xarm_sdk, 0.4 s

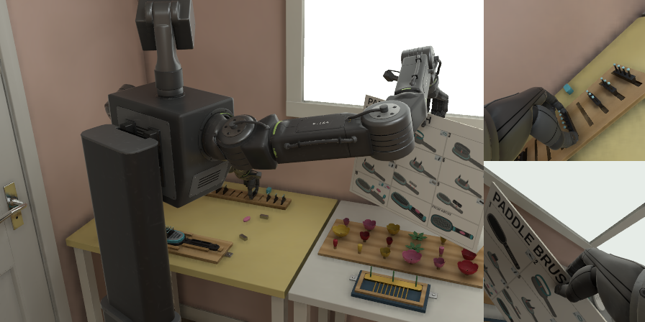R 558 -403 1283, 0 0 -100, 100 0 0, 0, tips 12 30 105, 16 42 105, 4 41 103, -11 38 102, -23 41 92. L 627 272 827, 0 0 -100, -95 -32 0, 20, tips 13 -17 104, 13 -63 105, 5 -37 57, -8 -34 51, -17 -33 47. Base. Camera -708 -958 1758, 66 64 -40, 68 -73 -4
right.set_servo_cartesian([558.2, -402.5, 1282.7, 179.8, 0.1, 90.0])
right.set_gripper_position(0)
right.move_thumb(12.1, 30.2, 104.6)
right.move_index(16.1, 41.9, 105.3)
right.move_middle(3.7, 41.2, 102.5)
right.move_ring(-10.9, 37.8, 101.9)
right.move_little(-23.4, 41.3, 91.6)
left.set_servo_cartesian([627.2, 271.7, 826.6, -180.0, -0.1, -71.4])
left.set_gripper_position(216)
left.move_thumb(12.6, -16.8, 104.3)
left.move_index(12.9, -63.1, 105.3)
left.move_middle(5.2, -36.6, 57.0)
left.move_ring(-8.4, -33.9, 51.3)
left.move_little(-17.4, -32.9, 46.6)
base.move(0.0, 0.0, 0.0)

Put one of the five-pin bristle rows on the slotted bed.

right.set_servo_cartesian([558.2, -402.4, 1283.6, 179.7, 0.2, 90.0])
right.move_thumb(12.0, 45.3, 98.5)
right.move_index(16.3, 32.2, 101.7)
right.move_middle(3.8, 39.8, 101.8)
right.move_ring(-10.3, 35.4, 100.9)
right.move_little(-23.3, 41.2, 91.5)
left.set_servo_cartesian([627.2, 272.4, 831.7, -180.0, -0.1, -71.4])
left.set_gripper_position(61)
left.move_thumb(13.7, -32.3, 101.2)
left.move_index(14.5, -48.1, 102.3)
left.move_middle(5.2, -36.6, 54.0)
left.move_ring(-8.4, -33.9, 49.3)
left.move_little(-17.4, -32.9, 44.6)
base.move(0.1, 0.2, 0.0)
